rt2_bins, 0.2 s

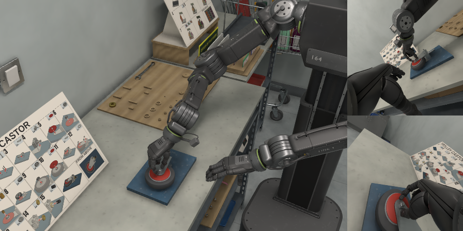R 619 -380 71, 0 0 -100, 84 -54 0, 6, tips 3 26 105, 22 53 105, 6 37 61, -8 34 55, -18 33 49. L 589 -168 117, 12 -27 -96, -41 87 -29, 81, tips 13 10 103, 18 -89 104, 3 -90 105, -11 -90 102, -24 -88 86. Base. Camera 1316 101 938, -68 -42 -61, -52 85 0

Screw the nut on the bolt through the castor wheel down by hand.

0 128 128 128 128 128 128 255 133 133 127 125 123 126 128 128 128 128 128 128 128 128 128 128 128 128 128 128 128 0 128 128 128 128 128 128 128 128 128 128 128 128 128 128 128 128 128 128
